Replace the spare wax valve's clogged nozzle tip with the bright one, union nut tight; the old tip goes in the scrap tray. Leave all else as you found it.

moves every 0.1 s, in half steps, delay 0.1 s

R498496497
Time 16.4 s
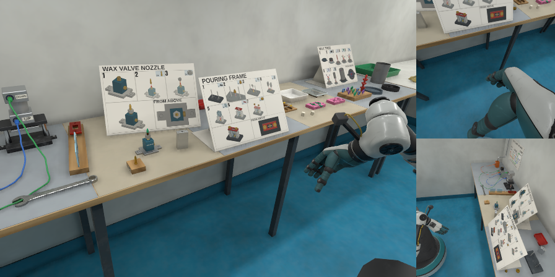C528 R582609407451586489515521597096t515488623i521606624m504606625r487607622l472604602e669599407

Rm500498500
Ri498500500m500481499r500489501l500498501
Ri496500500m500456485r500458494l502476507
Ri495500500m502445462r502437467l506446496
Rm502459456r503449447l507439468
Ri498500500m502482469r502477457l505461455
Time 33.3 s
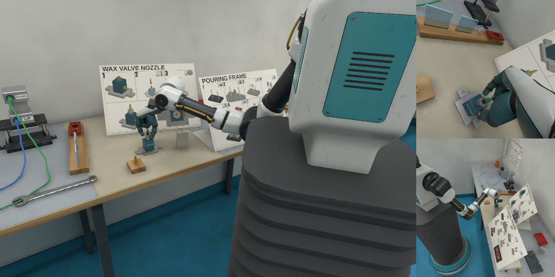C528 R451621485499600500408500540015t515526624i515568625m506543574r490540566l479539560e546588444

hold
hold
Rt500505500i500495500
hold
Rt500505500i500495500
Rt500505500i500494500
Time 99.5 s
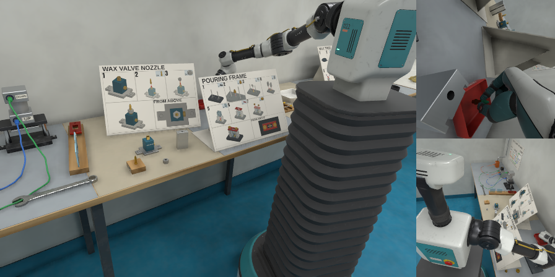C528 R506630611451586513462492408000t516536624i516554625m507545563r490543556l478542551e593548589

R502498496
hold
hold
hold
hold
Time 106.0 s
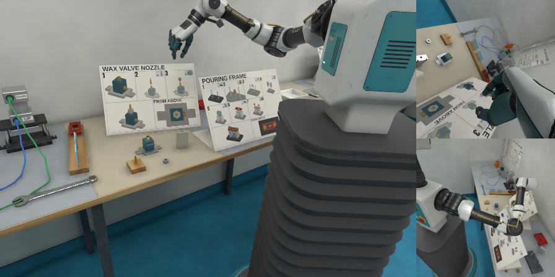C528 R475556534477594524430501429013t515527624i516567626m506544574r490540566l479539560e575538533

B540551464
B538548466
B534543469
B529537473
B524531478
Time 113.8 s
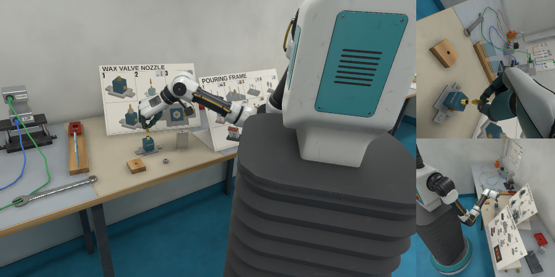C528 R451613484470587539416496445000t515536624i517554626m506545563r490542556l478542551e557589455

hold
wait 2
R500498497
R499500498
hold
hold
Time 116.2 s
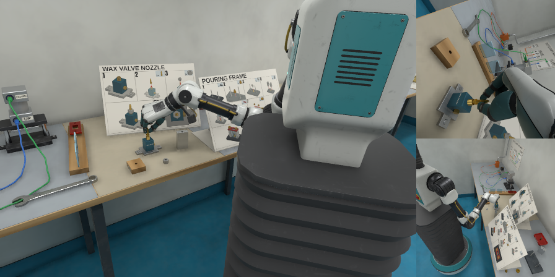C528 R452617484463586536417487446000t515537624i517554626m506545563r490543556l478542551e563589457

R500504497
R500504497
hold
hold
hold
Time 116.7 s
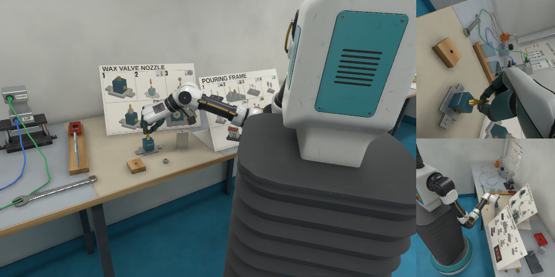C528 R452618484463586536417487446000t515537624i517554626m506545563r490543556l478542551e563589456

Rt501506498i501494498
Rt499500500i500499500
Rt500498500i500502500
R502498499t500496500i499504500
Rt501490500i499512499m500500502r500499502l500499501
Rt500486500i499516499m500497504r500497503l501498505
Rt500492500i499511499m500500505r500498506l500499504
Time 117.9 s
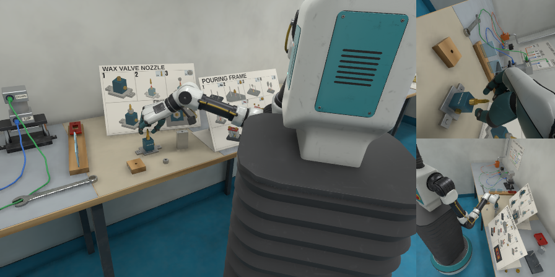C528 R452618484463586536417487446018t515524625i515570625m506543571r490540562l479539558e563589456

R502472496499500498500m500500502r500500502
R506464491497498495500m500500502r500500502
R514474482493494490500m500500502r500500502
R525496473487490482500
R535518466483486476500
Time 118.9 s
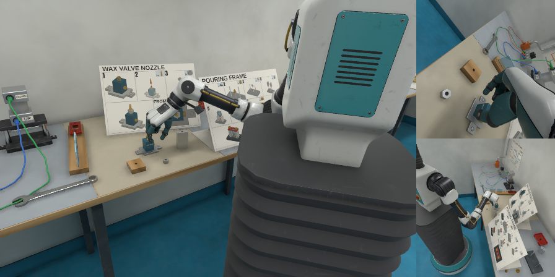C528 R464621472485598513425497434017t515524625i515570625m507543574r490540566l479539560e563587461

R532528465483486476500
R523520474487490482500
R514510482492494489500
hold
hold
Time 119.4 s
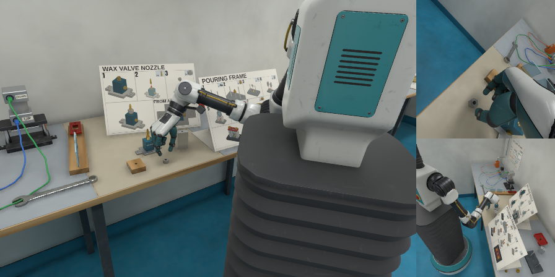C528 R471627465500600500431500428017t515524625i515570625m507543574r490540566l479539560e561587460

hold
R500510497
R501522494
R503532493
R501532494
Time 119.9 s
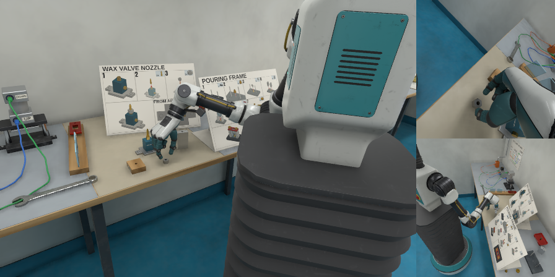C528 R471631464500600500431500428017t515524625i515570625m507543574r490540566l479539560e561588459

R500526497
R499516498
hold
hold
hold
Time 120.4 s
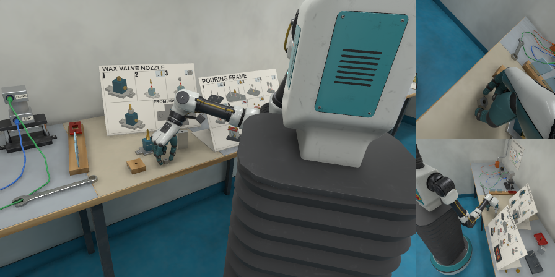C528 R471636464500600500431500428017t515524625i515570625m507543574r490540566l479539560e560589457

Rt500506500i500496500
hold
Ri500496500
Rt500505500i500496500
Rt500504500i500496500
Rt500505500i500496500
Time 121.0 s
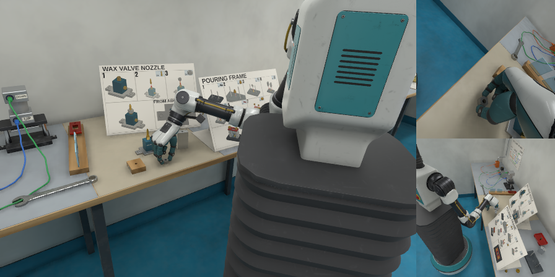C528 R471635464500600500431500428007t515531625i515564625m507543574r490540566l479539560e560589457

Rt500501500i500499500
Rt500506498i501495498m500500499
Rt501511496i502490497m500500497r500500497l501500498
Rt501515495i502486496
R500494497m500500497r500500497l501501497
R500488497t501513496m500500497r500500497l501500497
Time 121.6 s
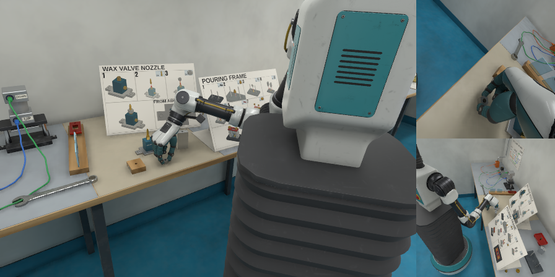C528 R471636464500600500431500428004t515534624i516563625m507543572r490540564l479539558e560589457

R498476501500498500500m500500497l501500497
R493460507500494500500m500500497r500500497l500500498
R479444519500488500500m500500497r500500497l500500498
R466432532500480500500
R454424542500472500500m500500497r500501498l500501498
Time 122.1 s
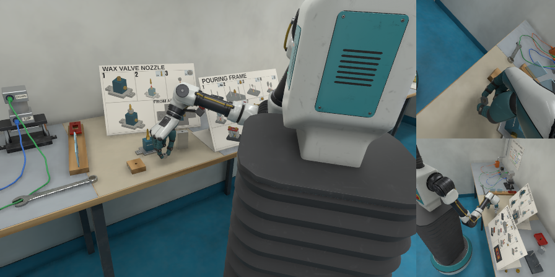C528 R469627467500600500435500424004t515534624i515562625m507543567r490540559l479539554e555585463

R449418549500470500500
R450422550500468500500
R450424550500468500500m500501498r499501499l500501499
R454446545500472500500
R462478537500476500500
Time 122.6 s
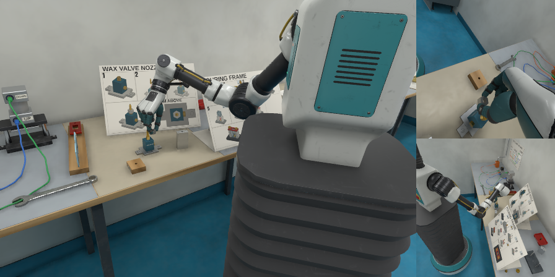C528 R456609480500600500457499410005t515534624i515562625m507544564r490541557l479541552e532572470

R476504522502484499500r500501499l500501499
R490512510503492500500
R498508501
R502502499
R502498496500500500500
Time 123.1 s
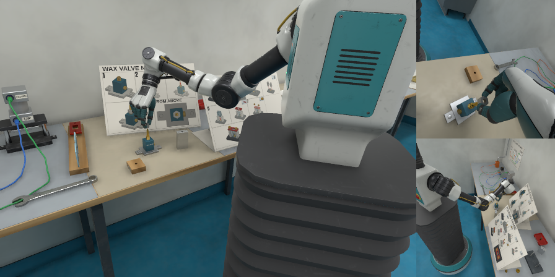C528 R452610485500600500466500406005t515534624i515562625m507545563r490542556l478542551e525568469

hold
R500496497
hold
R504500499
R504504499
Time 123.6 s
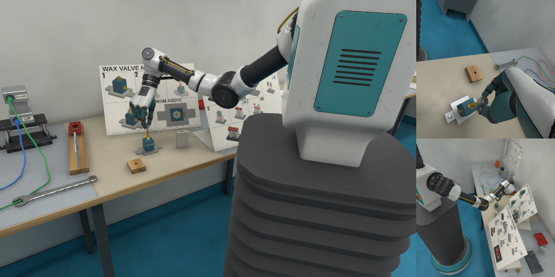C528 R452610484500600500466500406005t515534624i515562625m507545563r490542556l478542551e524568469

R504512499
R503520498
R503526498
R503526498
R502522499
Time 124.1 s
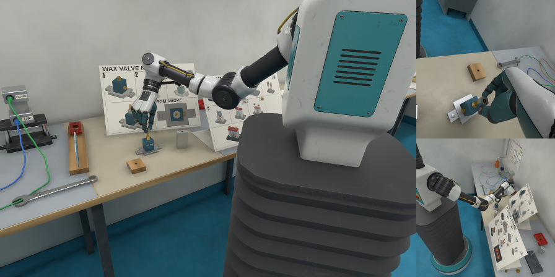C528 R452616485500600500466500406005t515534624i515562625m507545563r490542556l478542551e524569468

R502518499
R500512497
R500508497500508500500
R502502499500542500500
R502500499501580502500
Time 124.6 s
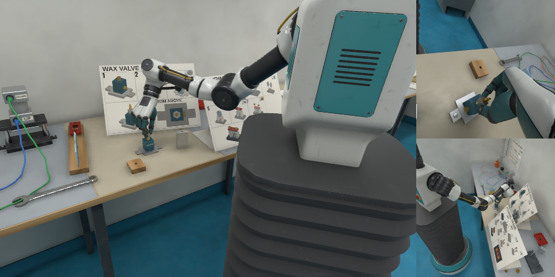C528 R452620485500600500457500410005t516533624i515562625m507545563r490542556l478542551e527571467

R503500498501606502500
R503498498500614500500
R502500499500616500500
R502500499500616500500
R502498499501616502500
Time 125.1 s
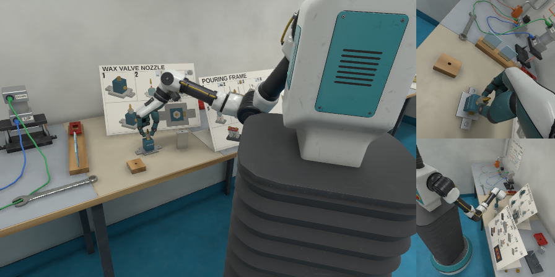C528 R452620484500600499402500482005t515534624i515563625m507545563r490542556l478542551e547584461

R503498500501616502500
R503500500503616500500
R503500500502614499500
R503500500502616499500
R503500500500616497500
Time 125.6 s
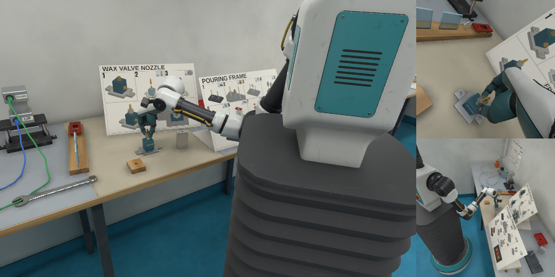C528 R452620485499600499432500573005t516534624i516562625m507545563r490542556l478542551e542590438

R504498499500614497500
R504498499500614497500
R504498499502616499500
R504498499502610499500
R504498499502574499500
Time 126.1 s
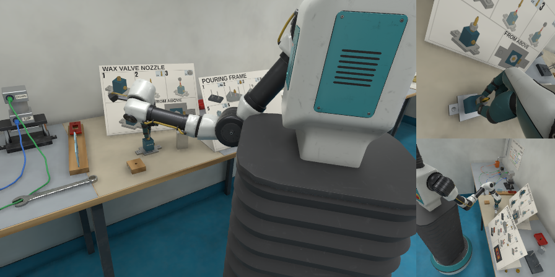C528 R452620485499600500523500597005t517533624i516561625m507544563r490542556l478542551e522581432

hold
R506498498499506498500
hold
R504498499
R503498498500492500500t499508498i501493498
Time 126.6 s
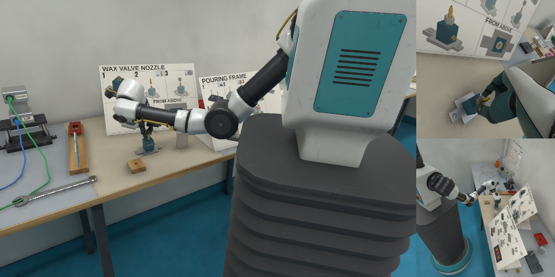C528 R452620485500600500537500593005t517532624i516561625m507544563r490542556l478542551e518578432

R500498497500478500500t500501500i500499500
R500498497500454500500t500498500i500502500
R500498497498424501500t500496500i500504500
R500498497498402501500t499494500i500506500m500500502r500499502l500499501
R500496497500394500500t498495500i499506500m500500504r500499504l500498504
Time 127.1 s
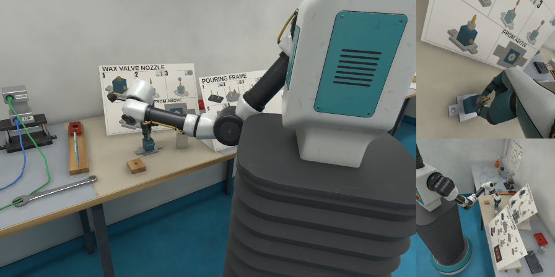C528 R452620485500600500500500600010t517529625i516565625m507544563r490542556l478542551e525583432

R500496497501392502500i499503500m500498507l501497504
R502496499501392502500t499499500m499499507r500499506l501499505
R500496497501390502500t499500500i500499500m499499504
R499494498500390503500m500500502r500499505l500500503
R499494498498390501500m500500502r500500502
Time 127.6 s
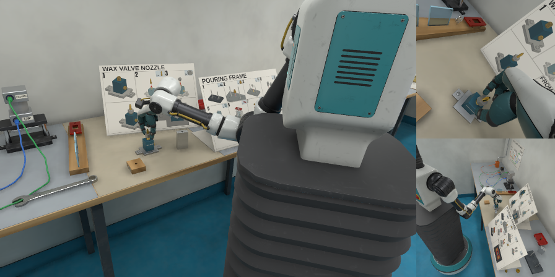C528 R452620485501600501419500559016t515525625i515569625m506543571r490540564l479539557e542590439

R500496497498392501500r500500502l500500502
R499496496498392501500m500500502
R500494497498392501500m500501502
R499494498498392501500
R499494498497394500500
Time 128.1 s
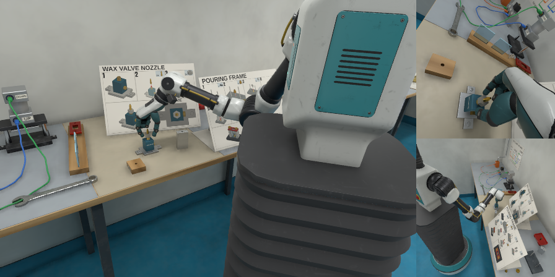C528 R452620485501600501408501461016t515525625i515569625m506543574r490540566l478539559e545582464

R499494498497392500500
R499492498497392500500
R499492496498410501500
R501492494498448501500
hold
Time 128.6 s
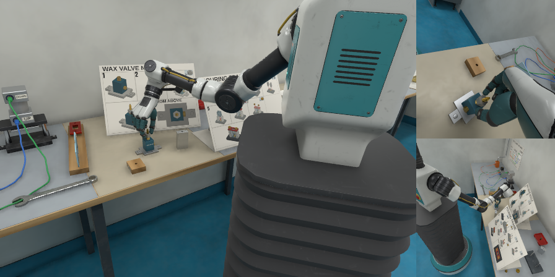C528 R451620485499600500461500408016t515525625i515568625m506543574r490540566l478539559e525570467

hold
hold
hold
hold
Rt500506500i500495500
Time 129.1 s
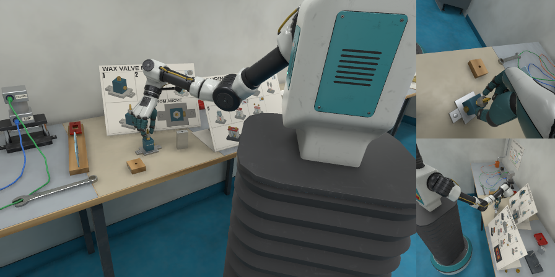C528 R452620485500600500462500407016t515525625i515568625m506543574r490540566l478539559e525570467

hold
Rt500506500i500495500
Rt500506500i501494500
Rt500501500i501495500
Rt500502499i500498499
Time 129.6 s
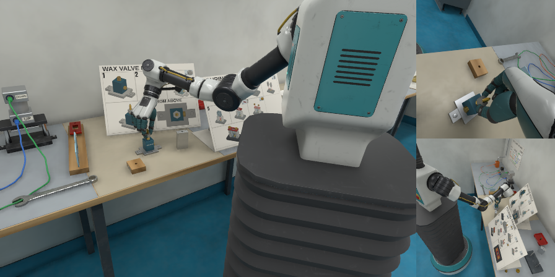C528 R452620485500600500462500407007t515531625i515562626m506543574r490540566l478539559e525570467

Rt501508498i501494498m500500499r500500499
Rt501514496i501489496m500500497r500500497l501500497
Rt501517495i502486496
Ri502486495m500500497r500500497
R500496497500520500500m500500497r500500497l501500498
R500496497500560500500t502515495m500500497l501501498
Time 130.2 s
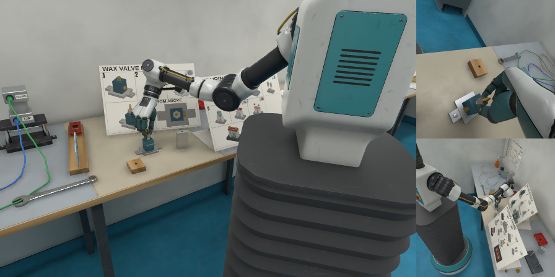C528 R452620485500600500461500408005t515532625i515561625m507544571r490540563l479539557e526570467

R502496499500594500500m500500497r500500497l500500498
R503496498500610500500m500500497r500500497l500500498
R502496496501612502500
R500496497501614502500m500500497r500501497l500501498
R500496497500612503500
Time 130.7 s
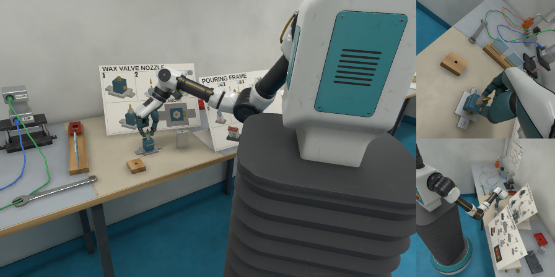C528 R452620485501600500406501466005t514533624i515562625m507544567r490540559l479540553e546584462

R500496497501614502500i502485495m500500497l500501498
R500496497500614500500
R500496497502612499500m500501498r499501499l500501499
R500496497502614499500
R500496497502614499500
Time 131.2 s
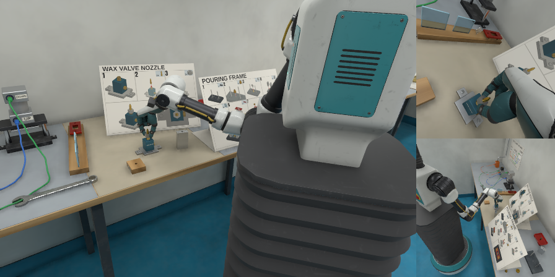C528 R452620485499600499419500559005t515533624i515562625m507545563r490541556l478541551e543590440

R500496497500614497500r500502499
R500496497500614497500
R500496497502614496500
R500496497502612496500
R500496497500592497500
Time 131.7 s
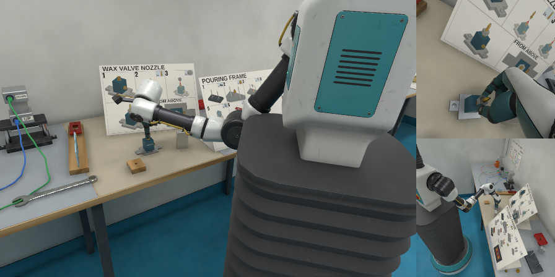C528 R452620485499600500505500600005t515533624i515561625m507545563r490543555l478542551e523582432

R503494498502552499500
hold
R503496498
hold
R502496499500498500500t502512497i502489497
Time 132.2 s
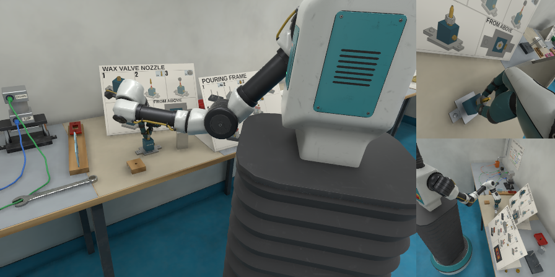C528 R452620485500600500537500593005t515533624i515561625m507545563r490543555l478542551e518578432

R502496499500486500500t501505499i501496499
R500496497500470500500t500499500i500501500
R500498497500440500500t500497500i500503500
R500498497500412500500t499495500i499505500
R503498498500394500500t499493500i499505500m500500502r500499502l500499501
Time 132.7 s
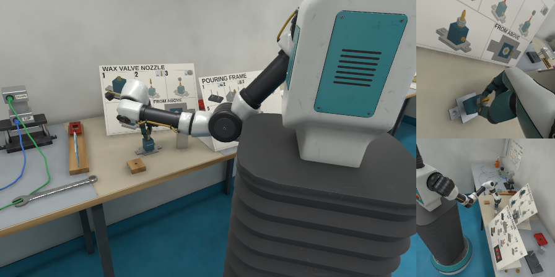C528 R451620485500600500508500600009t516530625i515564626m507545563r490543555l478542551e526584431

R503496498500392500500t500496500i500504500m500499507r500498506l501498505
R502496499500390500500i500501500m499500507r500498504l500498504
R500496497500392503500m499499507r500499507l501498504
R500496497500392503500m500500505r500499505l501498503
R500496497498392501500m500499504r500499505
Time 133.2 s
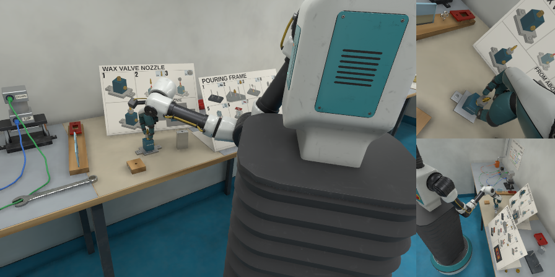C528 R452620485500600500424500565016t515525625i515569626m506544571r490541562l478539556e544590442

R502496499500392500500m500500502r500500502l500500502
R500496497498392501500m500500501r500500501
R500496497497392500500m500500501
R499496498497390500500l500501501
R500496500497390500500
